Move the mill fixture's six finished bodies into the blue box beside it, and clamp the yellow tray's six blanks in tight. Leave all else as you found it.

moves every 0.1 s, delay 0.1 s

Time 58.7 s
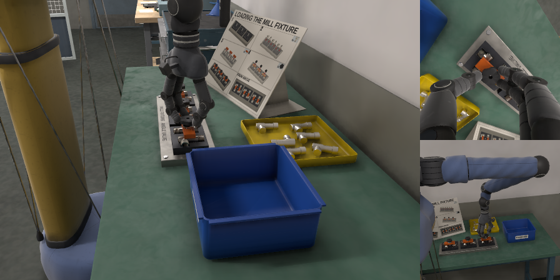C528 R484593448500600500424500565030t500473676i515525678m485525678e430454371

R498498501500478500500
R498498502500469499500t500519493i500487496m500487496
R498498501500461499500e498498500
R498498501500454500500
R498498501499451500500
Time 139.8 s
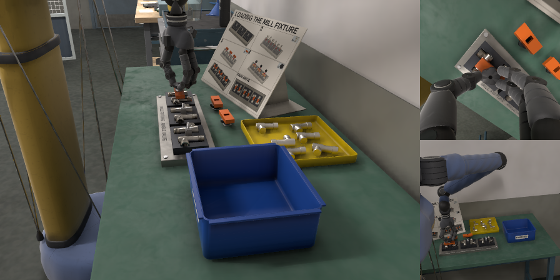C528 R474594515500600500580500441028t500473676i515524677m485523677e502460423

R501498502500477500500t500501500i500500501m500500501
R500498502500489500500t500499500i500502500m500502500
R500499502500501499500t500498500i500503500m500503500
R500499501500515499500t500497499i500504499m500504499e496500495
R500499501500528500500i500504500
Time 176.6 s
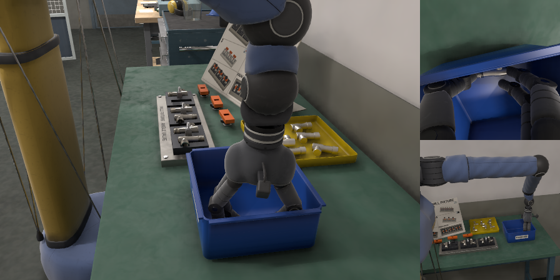C528 R516609368498600505401497514051t500462676i515542678m485529677e432453371

Rt500498500i500502500m500502500
Rt500497500i500503500m500504500
R499497501t500496500i500504500m500505500
R499489501t500495500i500504500m500511501
R499478502i500501500m500510501
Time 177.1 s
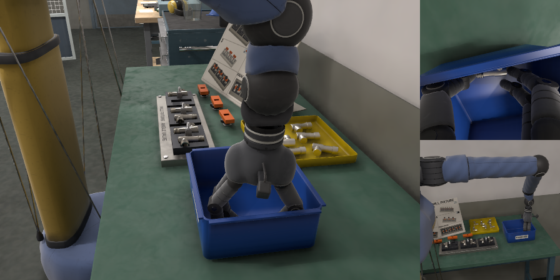C528 R516609368497600505401497513060t500457677i515546678m485534677e432453371

R499465502i500498500m500508501
R498456502i500497500
R497455509500495500500
R494461518500489501500m500501500
R490474534500480501500
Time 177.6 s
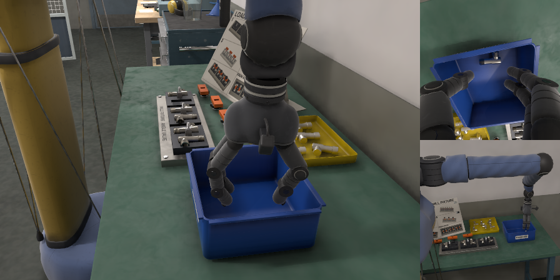C528 R515590370498600505400498509067t500455677i515545678m485543678e423449368

R486488547500472501500
R484494554500468501500e503496500
R483495555501468501500
R483494554501468501500
R482494554500467501500
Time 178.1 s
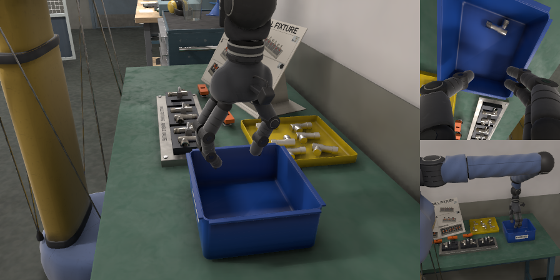C528 R508585395495600503409497458067t500454677i515545678m485544678e420447368

R483494554501467500500
R484494555501468500500
R483495554501468501500e518497504
R483495554500468501500e523496506
R484494554501468500500e523496507
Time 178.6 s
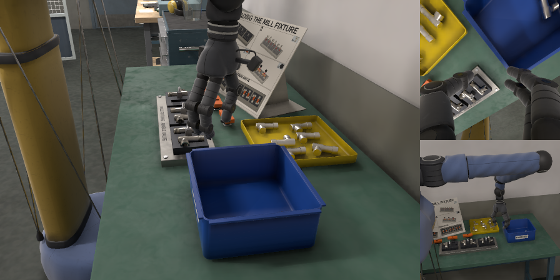C528 R500583423494600499449496414067t500454677i515545678m485544678e426446369

R483495554501468500500
R483497553501468501500
R483501554500468501500
R484505554500468500500
R483508553501468500500e541503519
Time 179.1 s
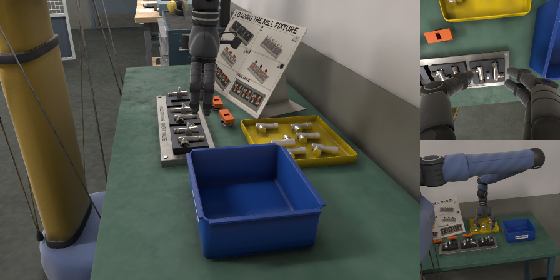C528 R492582451495600495506496400067t500454677i515544678m485544678e442445375

R483508553501469501500
R483508553501469500500
R483508553501468500500
R483508553501468500500e548511535
R483508553500469500500
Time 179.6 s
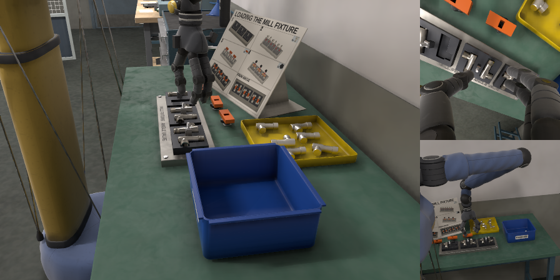C528 R484587479498600494560496420067t500454677i515544678m485544678e469449389

R483508553500469500500
R483508553501468500500
R483508552501468501500e542518548
R484508549500470500500e541517551
R486507544500474500500e534515547
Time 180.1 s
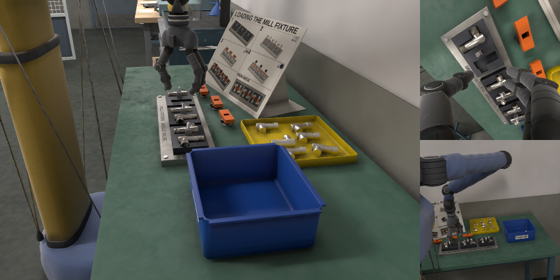C528 R476592506501600494594497467067t500454677i515544678m485544678e497458415

R489505534501480500500e520513535
R492503523501486500500
R494501513500492500500
R496500507500496500500
hold
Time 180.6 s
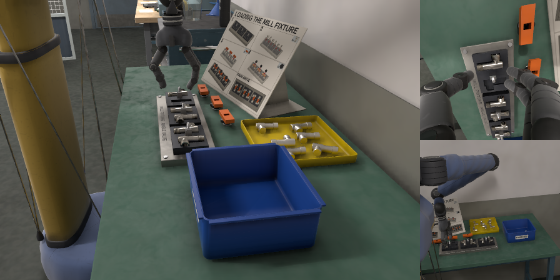C528 R472595520503600494600496495067t500454677i515544678m485544678e510464436

R499499502
hold
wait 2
R499505501
R500511501
R499513501500501500500
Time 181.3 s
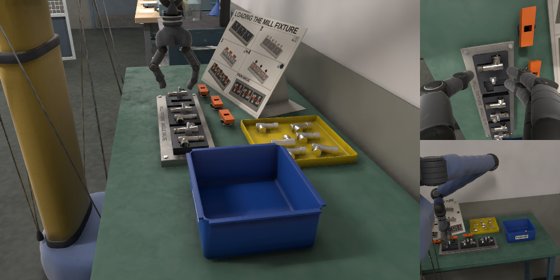C528 R472596520503600494600497495067t500454677i515544678m485544678e510465436

R499511501
R499508501500501500500
R499505501500501500500t500504500i500496500m500496500
Rt500512500i500488500m500489500
Rt500503500i500498500m500498500
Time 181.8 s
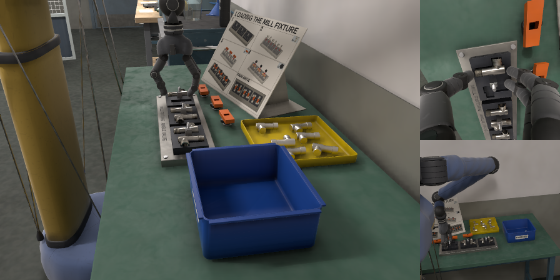C528 R472601520503600494600497494066t500455677i515544678m485543678e509469436

Rt500502500i500498500m500500499
Rt500505498i500496499m500499499
Rt500509498i500493499m500494499
hold
Rt500511498i500489499m500494499
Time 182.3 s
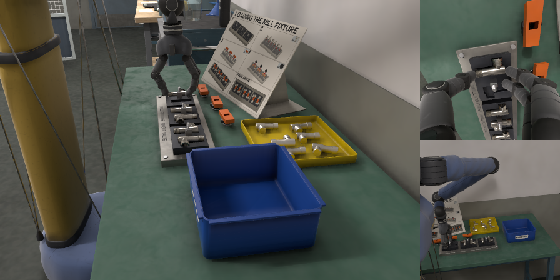C528 R472602520503600495600496494056t500460676i515541678m485537677e509469435

Rm500495500
Rt500511498i500488499
hold
hold
R498500501
R497500501
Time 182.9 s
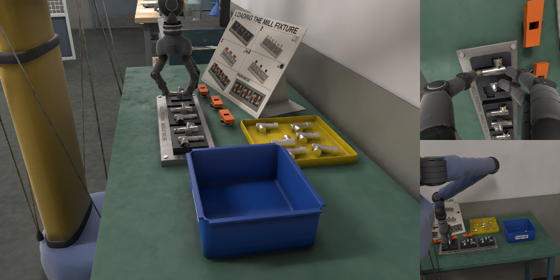C528 R472601520503600495600496494052t500461676i515541678m485530677e509469435

R497497501
R497495500
R498492501
R498491502i500486497m500499499
R498493504
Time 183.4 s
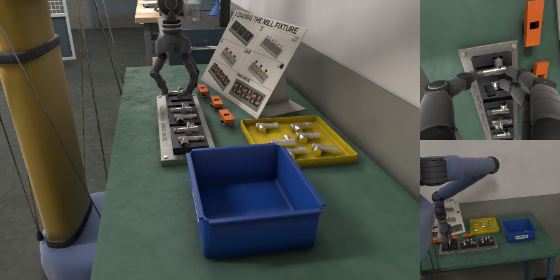C528 R471600520503600495600497494051t500463676i515543679m485530677e509469436

R498496506t500510498i500484497m500498499
R498498509
R498500510
R498504507
R498507503
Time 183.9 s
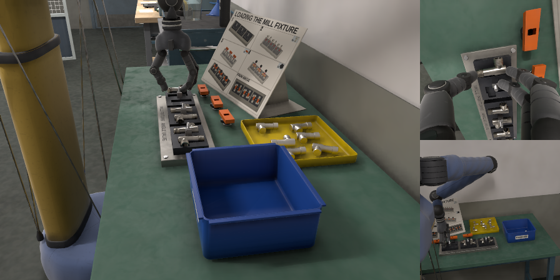C528 R471599523503600494600497494050t500463676i515542678m485528676e511468440

R498507501e497504495
R499507500i500486498e497503495
R499505500
R499501501i500484497
R499493501i500486498
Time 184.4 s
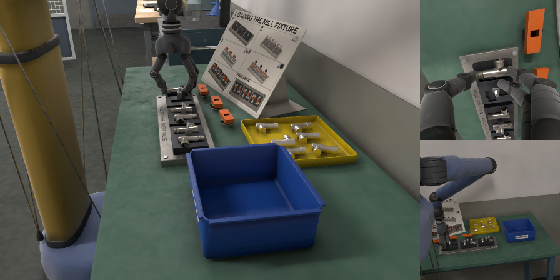C528 R471601523503600495600497494050t500463676i515542678m485528676e512470440

R499483500500501500500i500485498
R499470500500503500500
R499462498500506500500
R504462487499516500500e493465477
R510468472499527500500e479465456
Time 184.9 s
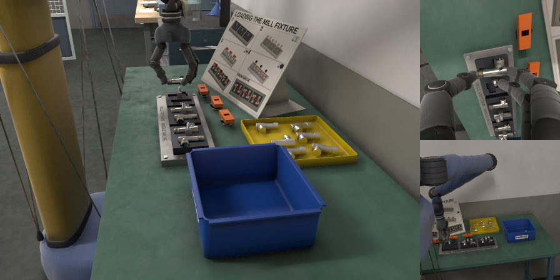C528 R471591523503600495599497489050t500463676i515542678m485528676e512462439

R514481460500533500500e463473439
R516493453500536500500e453483432
R518498450499537501500e449488434
R519499449499538500500e445491439
R519499450499539500500e443492443
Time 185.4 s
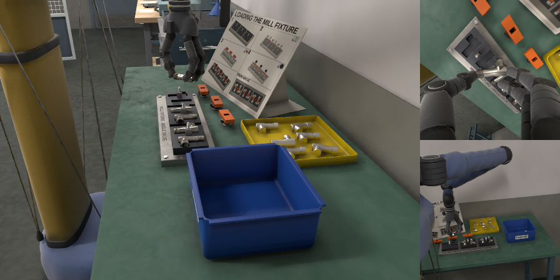C528 R478583501499600494577497436050t500463676i515542678m485528676e494450411

R518498450500538500500e440492448
R519498449499538499500e443493454
R518499448499538499500e443497460
R519498448499538500500e447497466
R519499448499538500500e450497470
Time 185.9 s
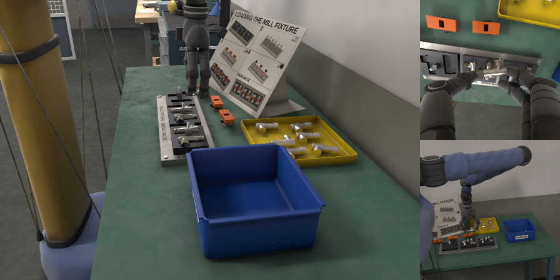C528 R488583474495600496516497401050t500463676i515542678m485528676e465446386

R518499449499538500500e453500474
R518498449499539499500e457498479
R518499449499539499500
R519497448499538499500
R518499448499538500500
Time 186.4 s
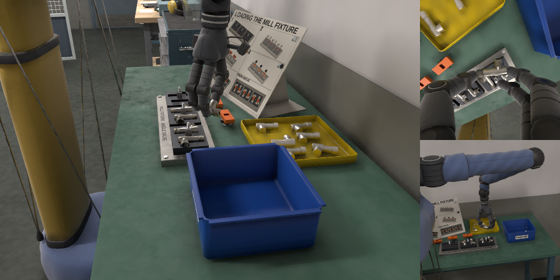C528 R498583445494600500447497415050t500463676i515542678m485528676e441445374

R518498448499538500500
R518498448499538500500
R519498448499538499500e482501494
R518498449499538499500e487499495
R518497449499539499500e488500497
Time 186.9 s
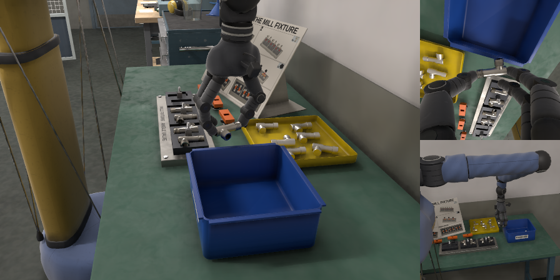C528 R508583417495600504405496470050t500463676i515542678m485528676e427447370

R517498448499539500500e492502498
R518498448499538500500e497501500
R517498451499536500500
R515498455499533499500
R512498466499526499500
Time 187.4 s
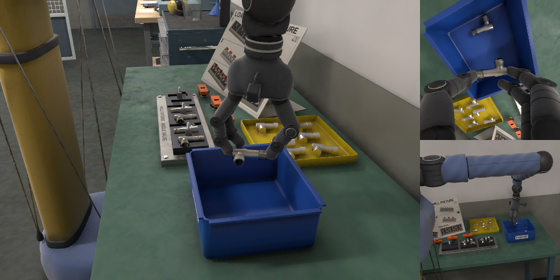C528 R518583389498600507408496539050t500463676i515542678m485528676e424447368

R507498477499518500500
R504497488499510500500
R502497494499505499500
R500498498499503499500
hold
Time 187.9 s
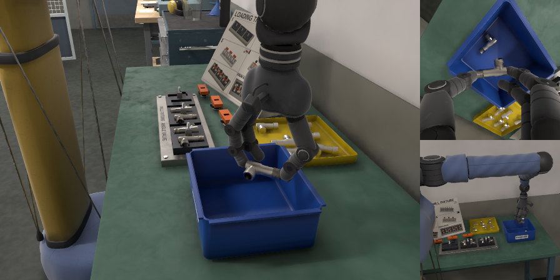C528 R522583377501600507424496565050t500463676i515542678m485528676e424447369

R499498501
hold
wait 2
R498505502500499500500
R497514503500498500500
R497526502
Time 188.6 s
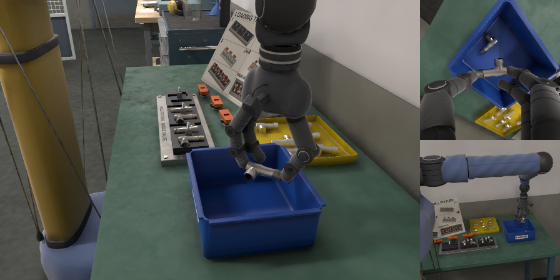C528 R522584377501600506424497565050t500463676i515542678m485528676e424448369

R498533502e520507505
R499536502500500500500
R499534501
R498528501
R498519501
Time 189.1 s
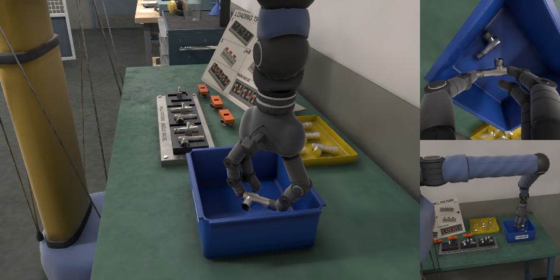C528 R522601377500600506423496564050t500463676i515542678m485528676e432451371

R499511502
R499506501
R499504501
R499503501
hold
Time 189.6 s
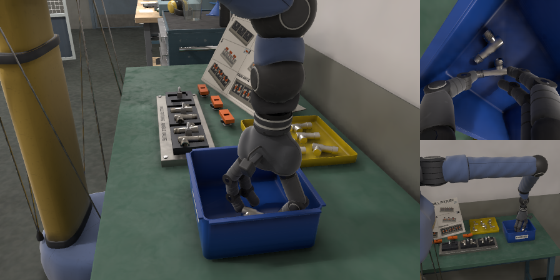C528 R522609377501600506423496564050t500463676i515542678m485528676e435454372

hold
hold
Rt500504499i500492499
Rt500501500i500499500
Rt500499500i500501500m500502500
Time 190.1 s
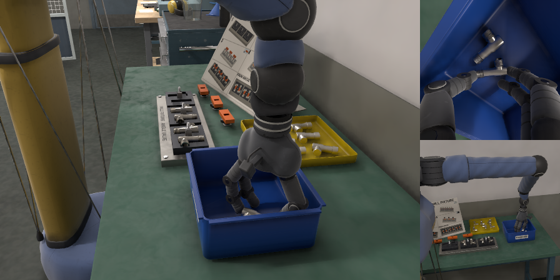C528 R522609378501600506423497564050t500462676i515543678m485528676e435454372

Rt500497500i500503500m500503500
Rt500496500i500503500m500505500
R498497501t500494500i500505500m500511501
R499489501i500503500m500511501
R499478501i500499499m500509501
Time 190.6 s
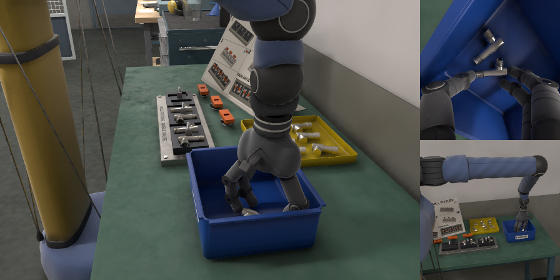C528 R522609377501600506423497564060t500458676i515547678m485534676e435454372

R499465501i500496500m500505501
R498456503m500503501
R496454508500498500500
R491459517500495501500i500499500e487488496
R483472531500491501500
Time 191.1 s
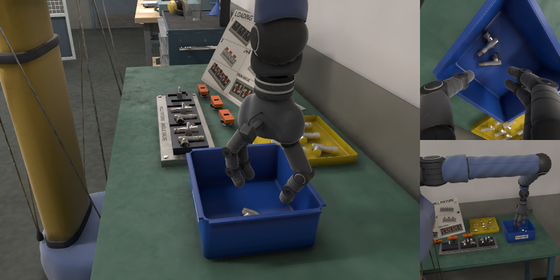C528 R521592378502600506423497563067t500455676i515545678m485544678e426450369

R478483544500487501500
R473490549500486501500
R473490550501486501500
R472493550501486501500
R472496550501485501500
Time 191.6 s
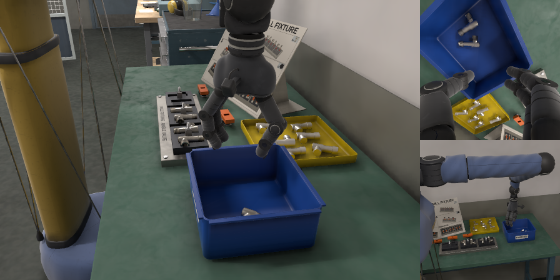C528 R511583399500600506411497546066t500455676i515544678m485544678e418447367

R473504550500485500500
R474512549501486500500e511501502
R475517548501486501500
R475517546501487501500
R475517544501488500500
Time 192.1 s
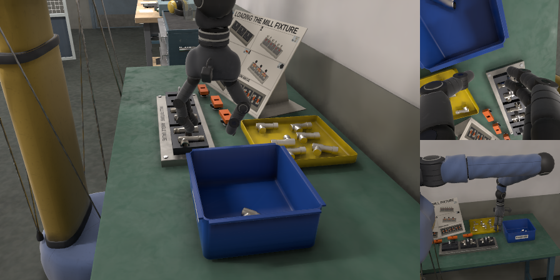C528 R497587425498600505402497521066t500455676i515544678m485544678e420448368

R477515540501488500500
R483510531501491500500
R488506521501494500500
R493503512500497500500
R495502507500498500500
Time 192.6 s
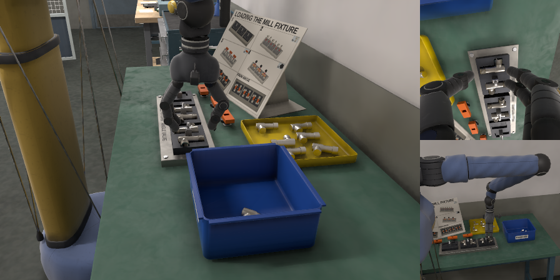C528 R488594442497600505400497503066t500455676i515544678m485544678e428451370

R498500504
hold
hold
hold
hold
R499504501
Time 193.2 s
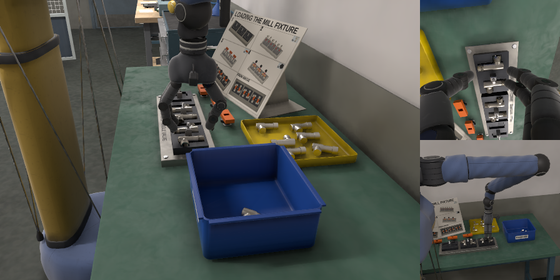C528 R487595444497600505400497501066t500455676i515544678m485544678e430452370

R499511501e499507499
R498513501
R498512500
R499507500
R499504501t500504500i500496500m500496500
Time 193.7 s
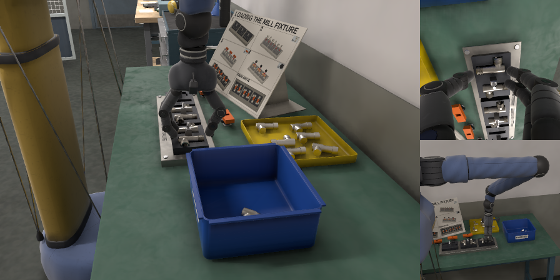C528 R487600444496600505400496501066t500455676i515544678m485544678e431454371

Rt500511500i500488500m500488500
Rt500503500i500498500m500498500
Rt500505499i500495499m500497499
Rt500508498i500492498m500496499
Rt500509498
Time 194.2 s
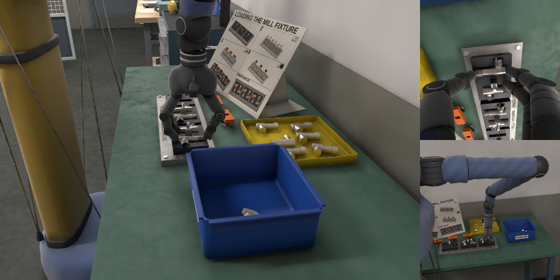C528 R487601444496600505400496501058t500459676i515542678m485538678e432455371

Rt500510498i500488498m500494499
Rt500510498m500495499
Ri500487498
hold
hold
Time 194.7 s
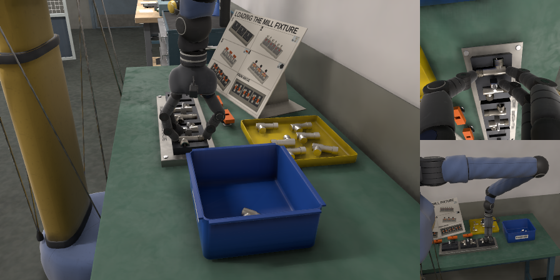C528 R487602444496600505400496501052t500462676i515542678m485530676e432455371

R500499502
R501499502
R501496501
R500493501
R499491501
R499491501
